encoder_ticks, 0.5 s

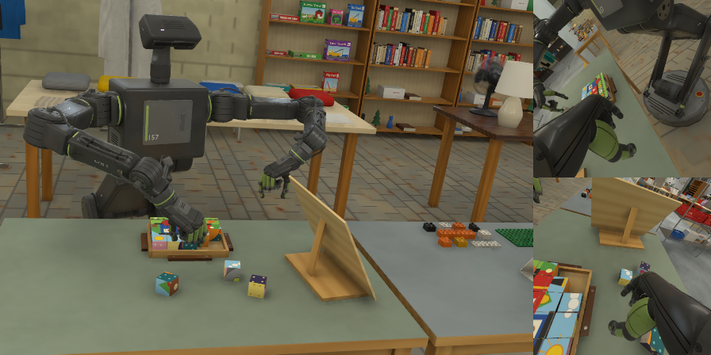R joints 96 41 -106 84 119 -48 -12, 527 -117 91, -26 14 -95, 66 75 -6, 33, tips 15 14 124, 15 80 125, 6 44 74, -10 40 66, -21 39 59. L joints 94 73 -98 110 126 -76 -78, 348 262 106, -1 0 -100, 33 94 -1, 34, tips 15 -13 125, 15 -80 125, 6 -43 74, -9 -41 65, -22 -39 60. Torso joints 322. Base. Camera 1723 -720 742, -78 54 -33, 53 84 11
3135,2512,842,3006,3403,1507,1914,33,15,14,124,15,80,125,6,44,74,-10,40,66,-21,39,59,3117,2877,931,3301,3483,1186,1160,34,15,-13,125,15,-80,125,6,-43,74,-9,-41,65,-22,-39,60,322,0,0,2048

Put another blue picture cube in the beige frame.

3033,2521,939,2752,3497,1452,1789,33,15,14,124,15,80,125,6,44,73,-10,40,65,-22,39,60,3116,2876,931,3301,3483,1186,1160,34,15,-13,125,15,-81,125,6,-43,74,-9,-41,65,-21,-39,60,322,0,0,2048
